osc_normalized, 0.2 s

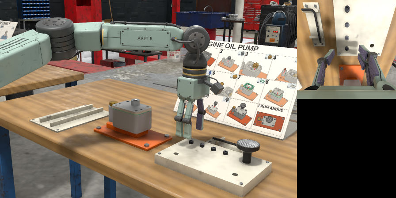R 831 74 71, 0 -1 -100, -91 -42 0, 68. Base. Camera 334 -716 420, 40 87 -28, 91 -41 1

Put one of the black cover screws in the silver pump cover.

[0.000, 0.000, -0.037, 0.000, 0.000, 0.007, 0.47, 0.000, 0.000, 0.000]
